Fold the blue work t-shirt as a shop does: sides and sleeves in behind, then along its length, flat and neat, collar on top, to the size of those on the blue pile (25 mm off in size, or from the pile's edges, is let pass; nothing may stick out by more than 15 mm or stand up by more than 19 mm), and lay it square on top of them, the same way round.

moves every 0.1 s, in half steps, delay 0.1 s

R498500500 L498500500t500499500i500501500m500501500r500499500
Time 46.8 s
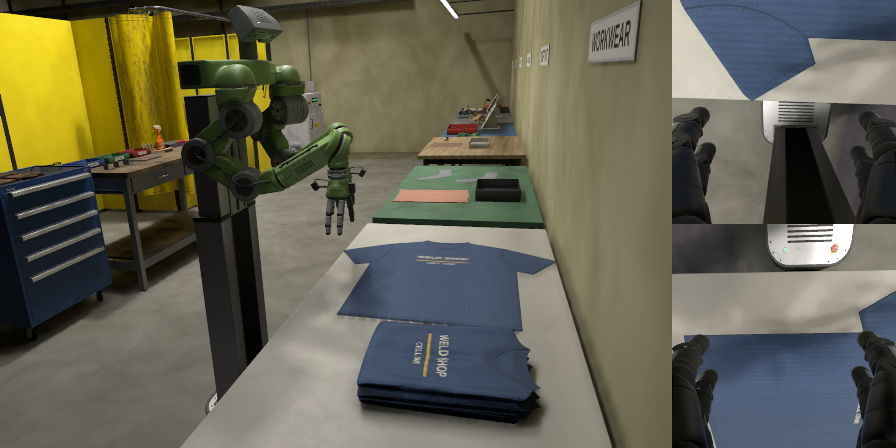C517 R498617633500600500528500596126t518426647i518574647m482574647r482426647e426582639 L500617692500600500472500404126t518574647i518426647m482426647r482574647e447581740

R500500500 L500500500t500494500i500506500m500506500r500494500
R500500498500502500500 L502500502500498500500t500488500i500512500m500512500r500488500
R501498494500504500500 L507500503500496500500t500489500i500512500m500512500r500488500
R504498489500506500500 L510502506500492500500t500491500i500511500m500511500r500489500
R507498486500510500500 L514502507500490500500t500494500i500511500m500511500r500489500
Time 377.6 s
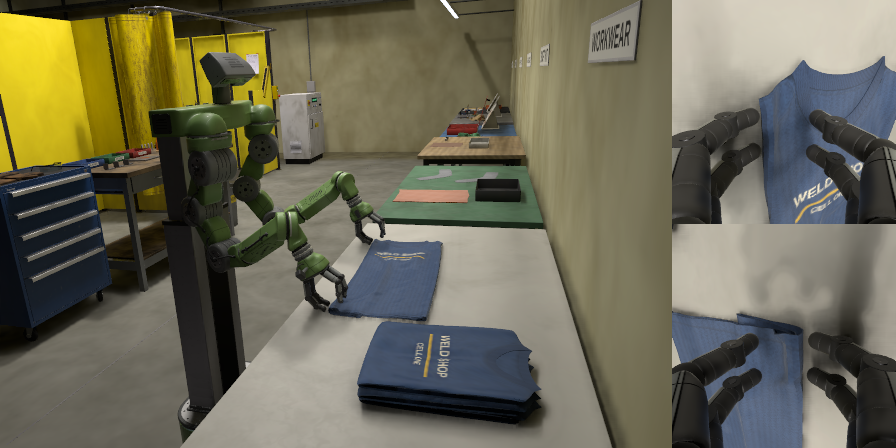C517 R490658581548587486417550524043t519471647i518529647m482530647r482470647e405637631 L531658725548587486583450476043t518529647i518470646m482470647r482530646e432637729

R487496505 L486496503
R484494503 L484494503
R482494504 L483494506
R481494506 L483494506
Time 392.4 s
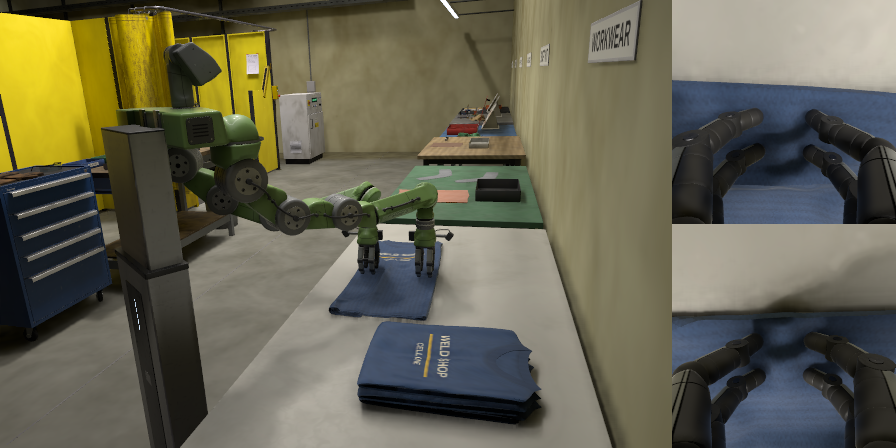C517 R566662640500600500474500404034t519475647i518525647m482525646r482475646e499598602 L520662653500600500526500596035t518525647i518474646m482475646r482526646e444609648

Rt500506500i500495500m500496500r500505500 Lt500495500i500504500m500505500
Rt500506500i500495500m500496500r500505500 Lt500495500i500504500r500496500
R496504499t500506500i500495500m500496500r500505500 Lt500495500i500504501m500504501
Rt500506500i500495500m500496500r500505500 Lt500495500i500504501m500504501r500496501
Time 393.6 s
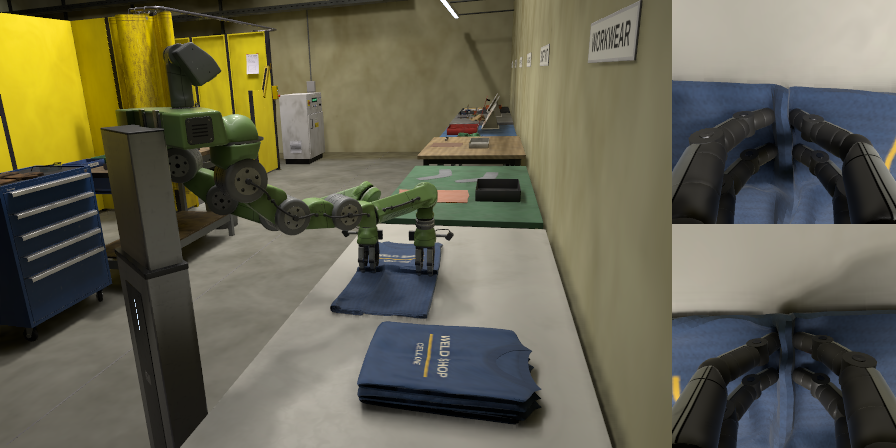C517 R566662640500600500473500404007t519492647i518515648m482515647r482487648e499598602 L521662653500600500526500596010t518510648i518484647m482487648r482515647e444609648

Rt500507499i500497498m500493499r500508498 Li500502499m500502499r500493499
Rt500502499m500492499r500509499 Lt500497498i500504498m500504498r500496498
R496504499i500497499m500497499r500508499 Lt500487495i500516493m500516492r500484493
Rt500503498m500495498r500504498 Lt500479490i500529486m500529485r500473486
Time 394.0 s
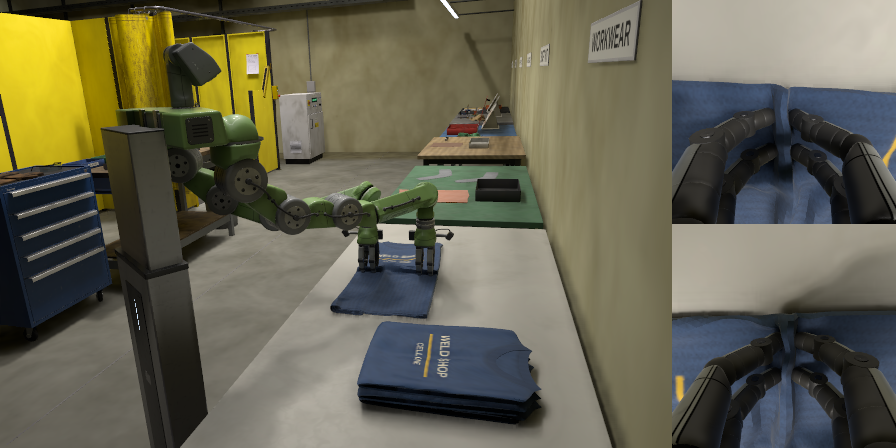C517 R566662641500600500474500404006t519494648i518516648m482514648r482491648e499598602 L521662653500600500526500596009t518510647i518485647m482487647r482513647e444609648

Rt500512494i500484493m500483492r500515491 Lt500474485i500537478m500537477r500465478
R496504499t500521489i500471485m500470484r500528483 Li500535479m500535479r500468480
Rt500526485i500463478m500462477r500535477 L496506499m500534479
Rr500533478
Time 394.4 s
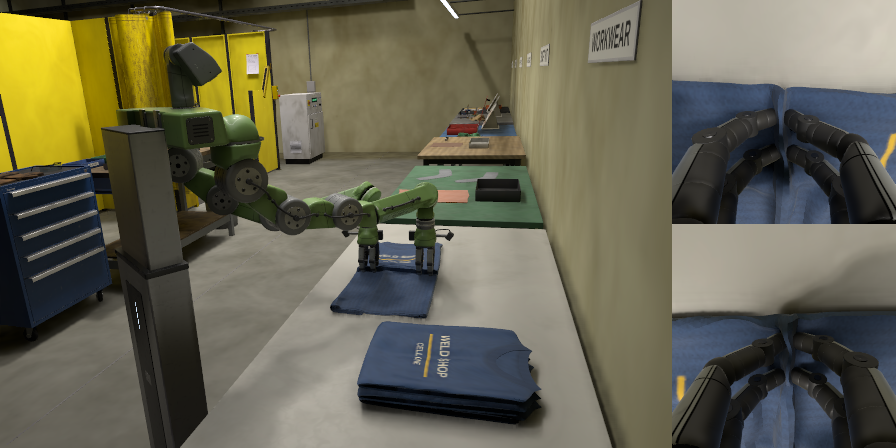C517 R566662640500600500474500404001t518497646i518515647m482512647r482494646e499598602 L521662653500600500526500596002t518506646i518488646m482490646r482509645e444609648

hold
hold
R498504498
hold
hold
L496508501
hold
hold
L496506499
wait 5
L496508499
hold
hold
hold
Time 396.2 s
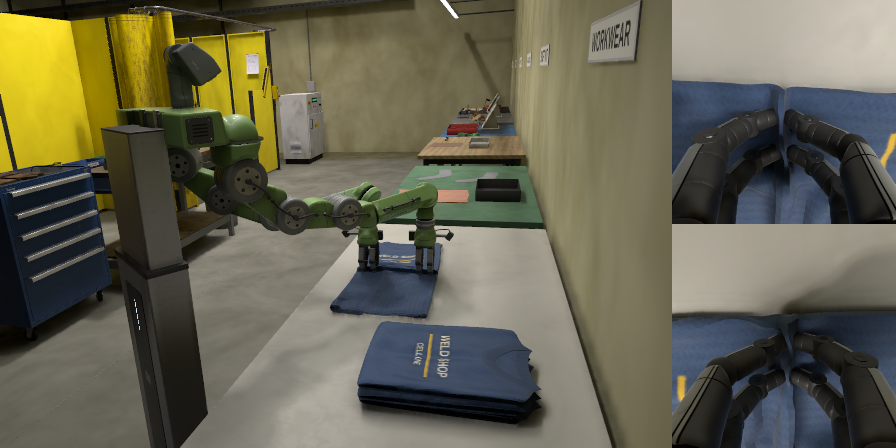C517 R566662640500600500474500404001t518498646i518515647m482512647r482494646e499598602 L521662653500600500527500596002t518506646i518488646m482490646r482509645e444609648

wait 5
L496506501
R496498499e500494502 L496500499e498496500
R496488499e500484502 L496490499e498488500
R496474499e502472502 L496476499e498474500
R496460499e502460502 L496462501e500462500
R496448499e503454503 L494450501e502454500
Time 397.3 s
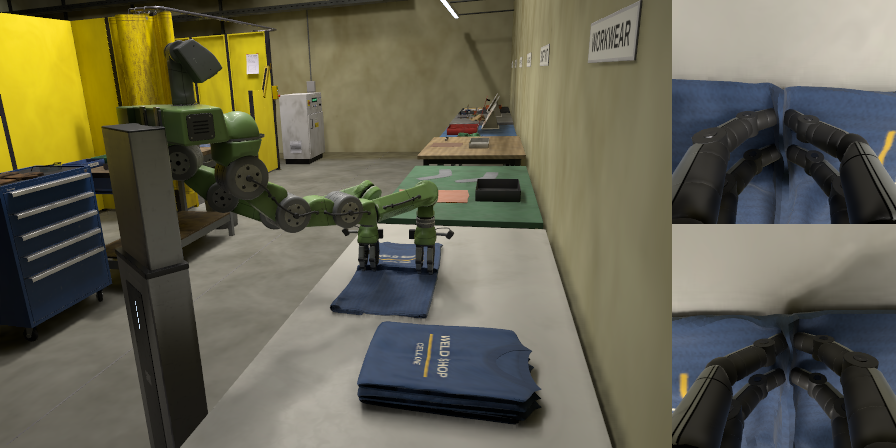C517 R566660640500600500474500404001t518498646i518515647m482512647r482494646e499595602 L521660653499600500526500596002t518506646i518488646m482490646r482509645e444607648

R496442499e503450503 L494444501e502452502
R496446501e505450503 L496448501e502452502
R496456499e505452503 L498454500e502452500
R498456498e503452503 L498454500e502452500
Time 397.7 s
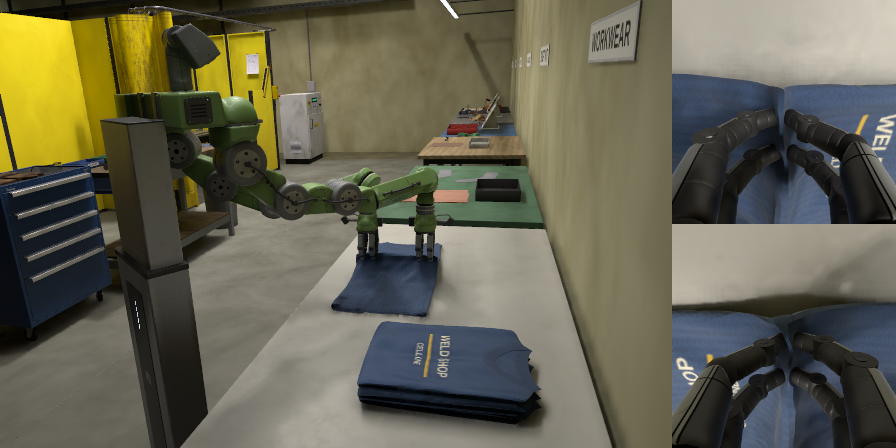C517 R566648640500600500474500404001t518498646i518515647m482512647r482494646e499586602 L520649653500600500526500596002t518506646i518488646m482490646r482509645e444598648

R498452498e503452503 L496452499e502452500
R496450499e503452503 L496452499e502452500
R494452499e503452503 L496454501e502452500
R496456499e505454503 L496456501e502452502
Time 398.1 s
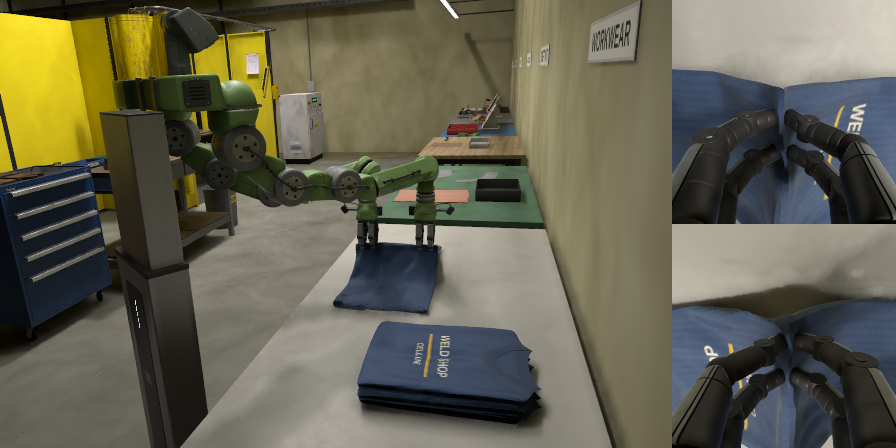C517 R567639640500600500474500404001t518498646i518515647m482512647r482494646e499576602 L520640653500600500526500596002t518506646i518488646m482490646r482509645e444588648

R496456501e505452503 L496456501e502452502
R496456499e505452503 L496456501e502454500
R496454499e503452503 L496454501e502454502
R496456499e505454503 L496456499e502454500
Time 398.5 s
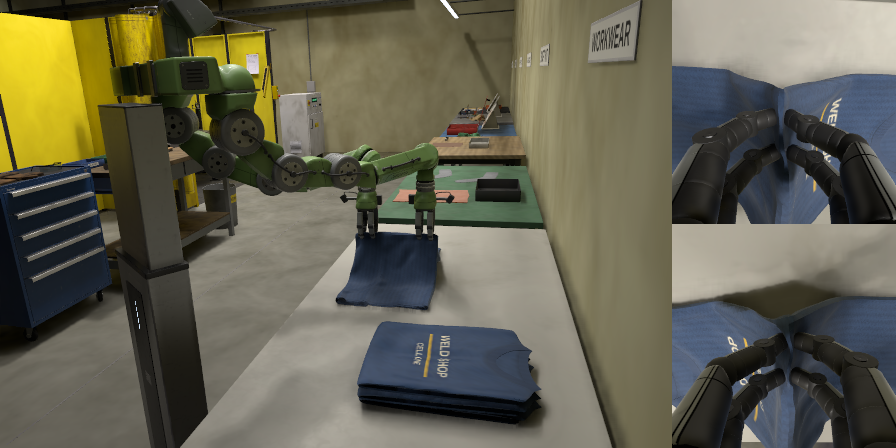C517 R566630640500600500474500404001t518498646i518515647m482512647r482494646e499567602 L521631653500600500526500596002t518506646i518488646m482490646r482509645e444579648

R496454499e505454503 L496454499e502452500
R496454499e505452503 L496454501e502452502
R496452499e505452503 L496452501e502452502
R496454499e505452503 L496456501e502454502
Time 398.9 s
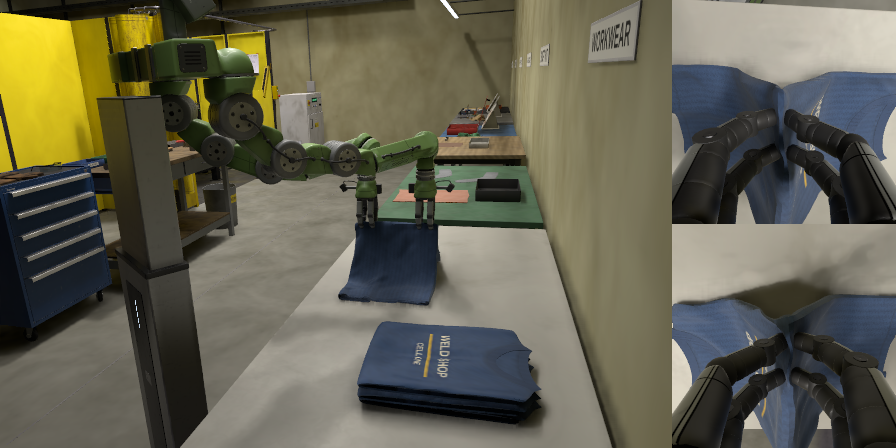C517 R566621640500600500474500404001t518498646i518515647m482512647r482494646e499558602 L521621653500600500526500596002t518506646i518488646m482490646r482509645e444570648

R496456499e505454503 L496456501e502454500
R496462499e505456503 L496462501e502456502
R496468499e505460503 L496470501e502458500
R496480499e503472503 L496482499e502470500
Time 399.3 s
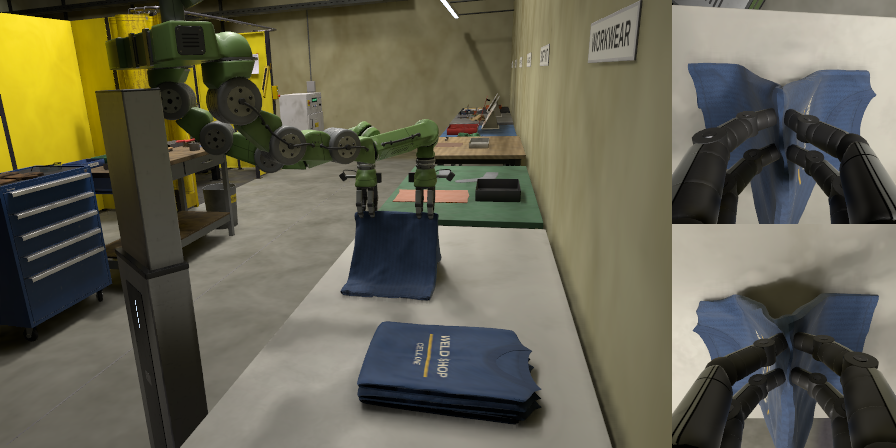C517 R567612640500600500474500404001t518498646i518515647m482512647r482494646e499549602 L521613653500600500526500596002t518506646i518488646m482491646r482509645e444561648

L496490499
hold
R496494501
L496496501
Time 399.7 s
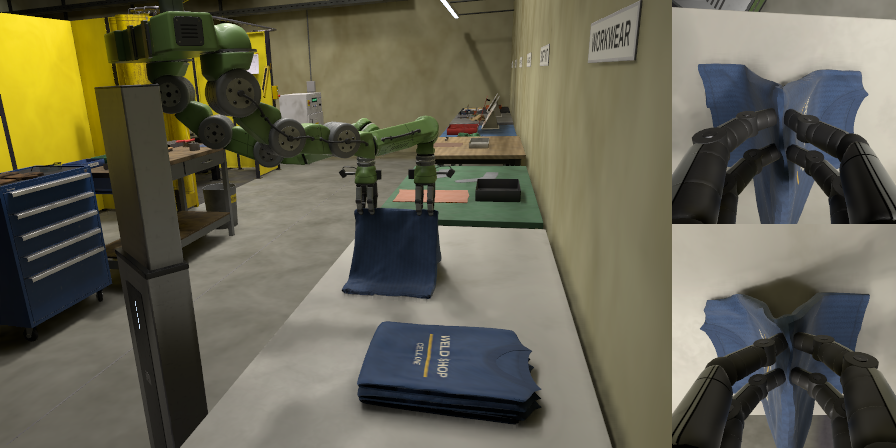C517 R567610640500600500474500404001t518498646i518515647m482512647r482494646e499546602 L521611653500600500526500596002t518506646i518488646m482490646r482509645e444557648

hold
hold
R494496499 L496494501502500498500
R494496499 L496490501
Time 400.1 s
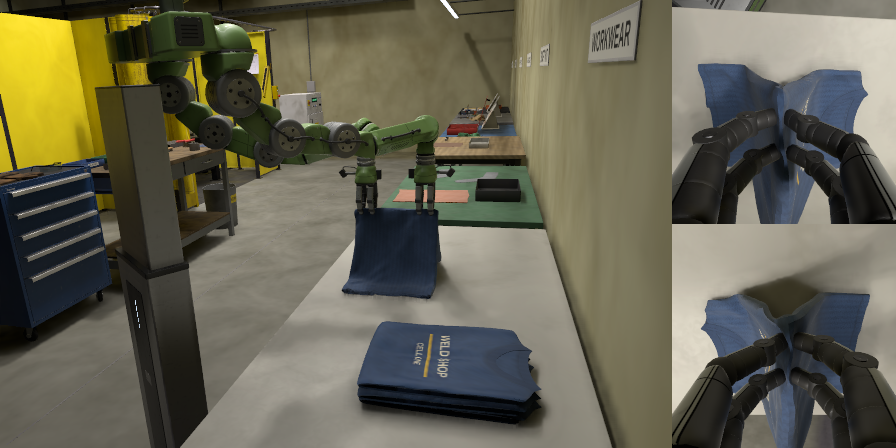C517 R567610640500600500474500404001t518498646i518515647m482512647r482494646e499546602 L521611653500600500526500596002t518506646i518488646m482491646r482509645e444558648

R494492499 L494486501504500499500
R494486499502500500500 L494484501
R494480499504500499500 L494480501504500499500
R494474499503502497500 L494476501
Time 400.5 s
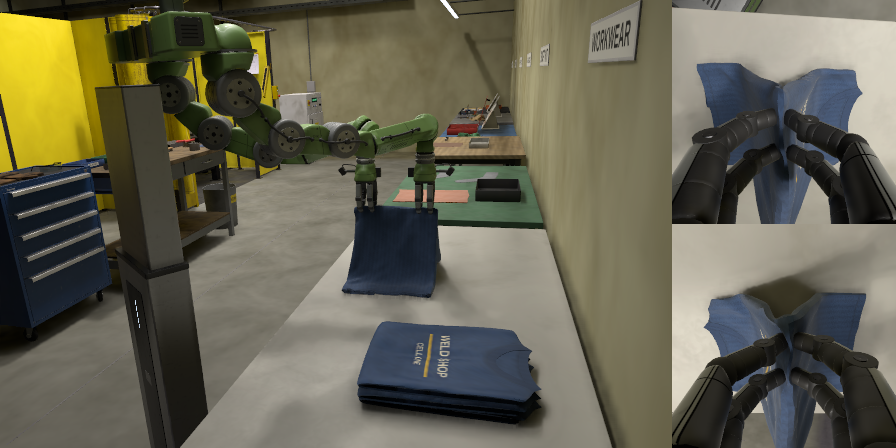C517 R566609641500600501474501404001t518498646i518515647m482512647r482494646e498546602 L520608653500600502526498596002t518506646i518488646m482491646r482509645e443558647

R492470500503502497500 L493472504503502497500
R490468502506502499500 L493468506506502499500
R490464502506502499500 L493464508508502498500
R492460502506504499500 L493462508508504498500
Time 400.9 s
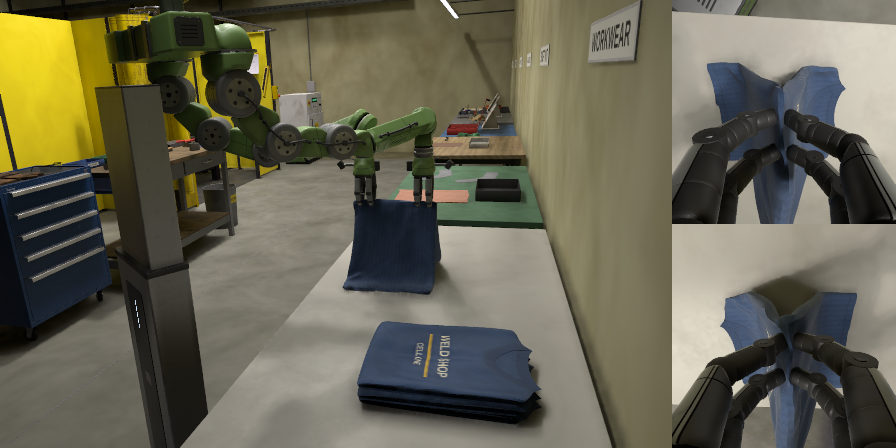C517 R565603641502600505472505404001t518498646i518515647m482512647r482494646e497547600 L520603654502600505527494596002t518506646i518488646m482491646r482509645e443557647

R492460502508504498500 L492460508508504498500
R491458504508504498500 L492456510508504498500
R489456505508504498500 L491456514508506498500
R487454507509506496500 L489456517510506498500
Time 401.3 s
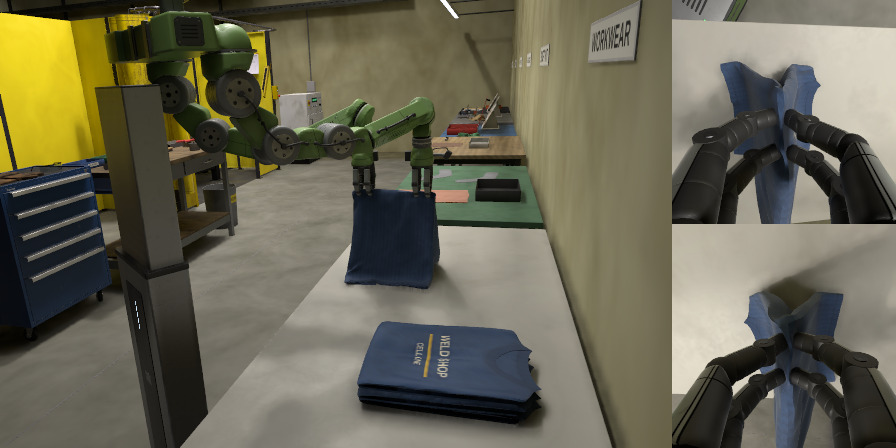C517 R565595642503599510470511405001t518498646i518515647m482512647r482494646e495546599 L519594656504599511530488595002t518506646i518488646m482491646r482509645e443555646

R487454507509506496500 L489456517511506495500
R485454507510506498500 L489454517511506495500
R486456509512508497500 L491454523511508495500
R486456511511510495500 L491456526512510497500
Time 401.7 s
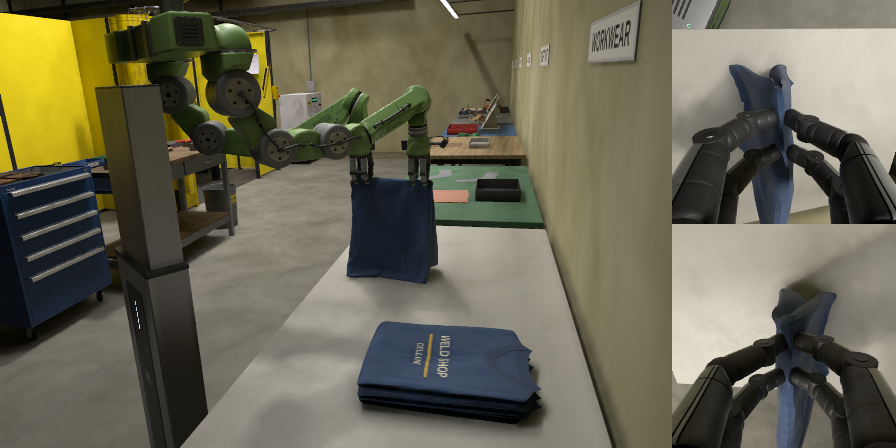C517 R563585644506598517466518408001t518498646i518514647m482512647r482494646e493546598 L518585660507598518534480592002t518506646i518488646m482491646r482509645e442553646

R485456514511510495500 L492456528512510497500
R483456516511510495500 L490456531513510495500
R483458516513512495500 L489458533513510493500
R481460516513512495500 L489460535513512493500
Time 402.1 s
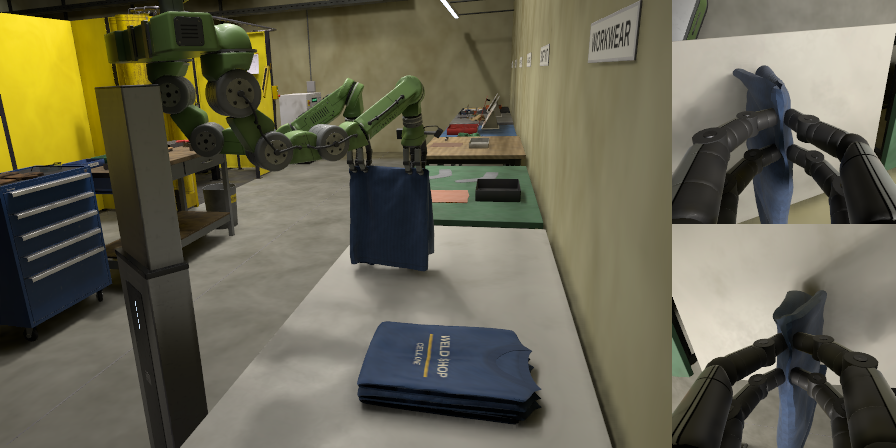C517 R560577647512596525460527413001t518498646i518514647m482512647r482494646e491547597 L517577666512596526540472587002t519506646i518488646m482491646r482510645e440550647

R481462514511512494500 L489462535513512495500
R479466515511512494500 L489464533513512495500
R478466513511514494500 L488468531511514494500
R476470513511514494500 L488470531511514494500
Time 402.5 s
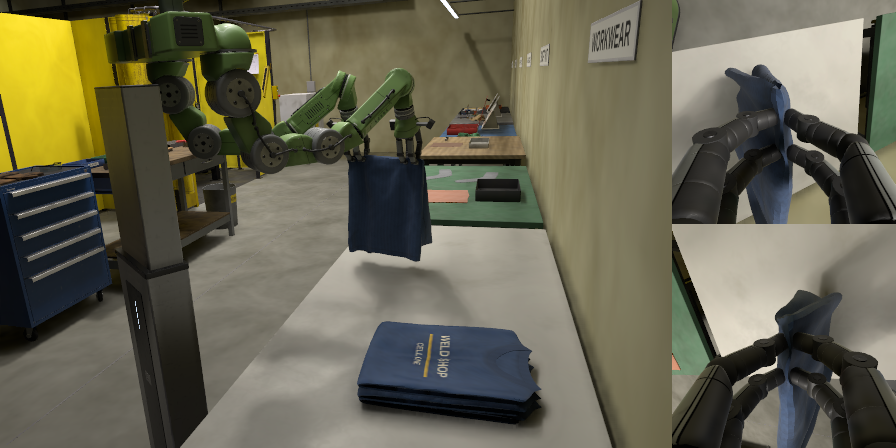C517 R557569650519593532454537419000t518498646i518514646m482512647r482494646e488549596 L516569674518593533546462580002t519506646i518488646m482491646r482510645e438550648

R476472511511514494500 L488472531511514494500
R476476511511514494500 L486474530511514494500
R475476509509514494500 L486476530509514494500
R474478510507512494500 L488480527509512494500
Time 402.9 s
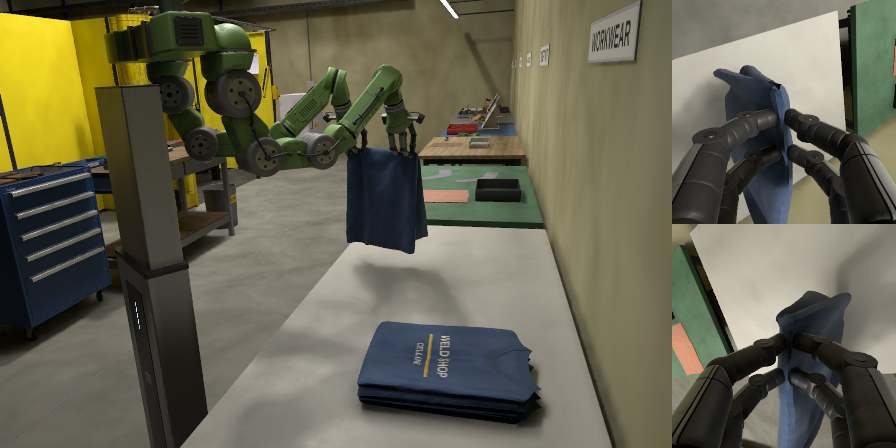C517 R553564653527589536448545428000t518498646i518514646m482511647r482494646e483552596 L514564680526589537552455572001t519506646i518488646m482491646r482510645e435552650

R475482509507512494500 L489480525508512492500
R477484509507512494500 L489484525507512494500
R477484509507512496500 L489484523507512494500
R479486507505510497500 L490486519507510494500
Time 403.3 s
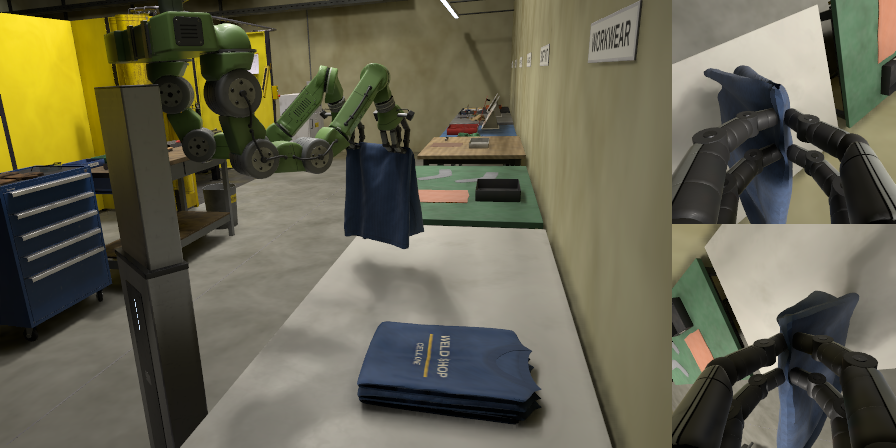C517 R549560655534586538444551435000t518498646i518514646m482511647r482494646e479555597 L513560686533586539556449565001t519506646i518488646m482491646r482510645e432554652

R481490506505510495500 L491488516505508495500
R483490506503508495500 L491490514503508497500
R484492503503506497500 L492492512503508497500
R486492503503506497500 L494494510503506497500
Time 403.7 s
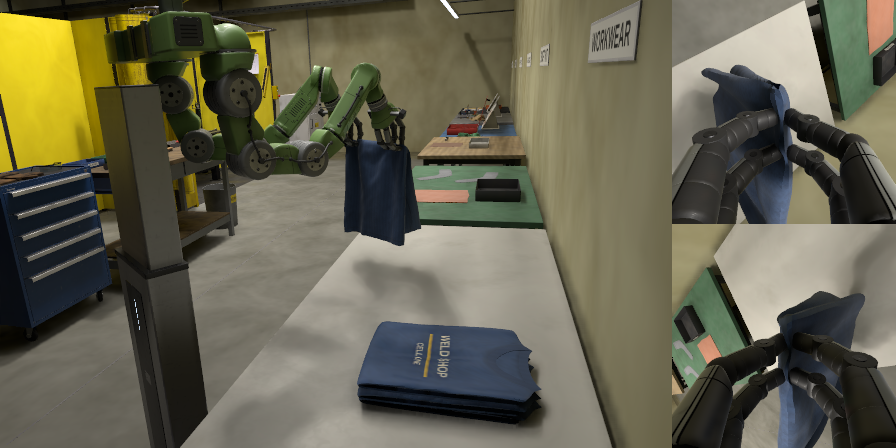C517 R546558656539584538441554440000t518498646i518514646m482511647r482494646e476557597 L512558689538584539559445559001t519506646i518488646m482491646r482510645e430556654

R490496502 L495496507502504498500
R494498501 L495496503
R496496499500502500500
hold
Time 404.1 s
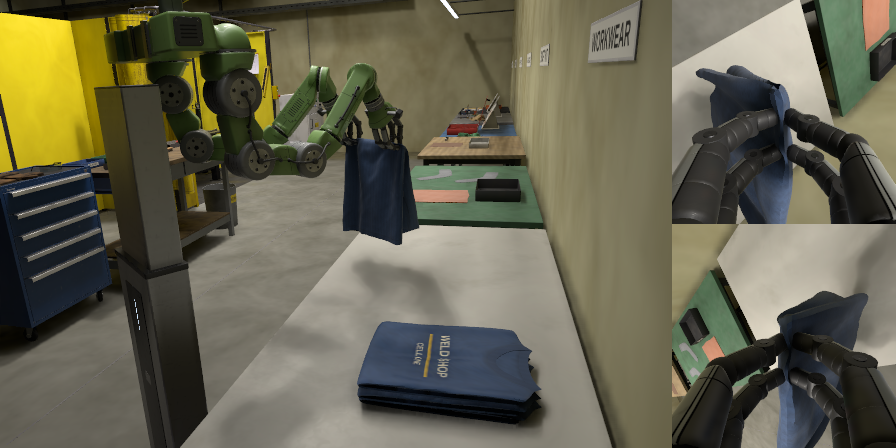C517 R545558657540583538440556442000t518498646i518514646m482511647r482494646e475558597 L512557691540583539560444557001t519506646i518488646m482491646r482510645e429557655

R496498499
hold
hold
hold
hold
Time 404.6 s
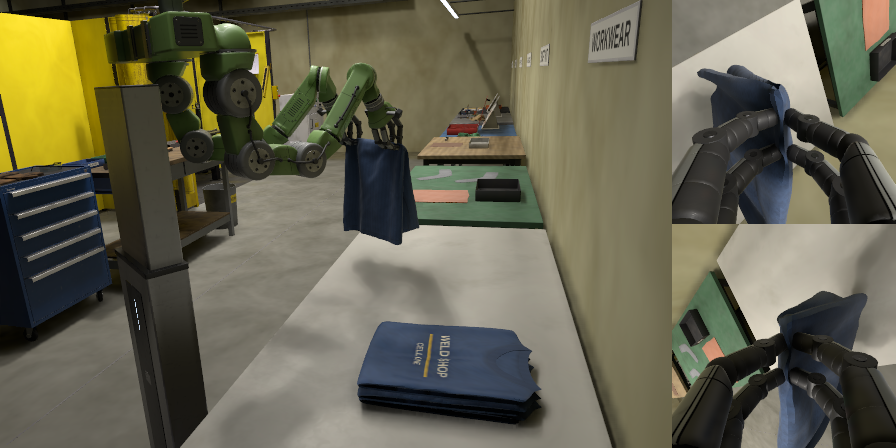C517 R544558657540583538440556443000t518498646i518514646m482511647r482494646e475558597 L512557691540583539560444557001t519506646i518488646m482491646r482510645e429557655

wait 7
R498498498 L496498501
R500496498
R499496496 L495500503
R499496496502500500500
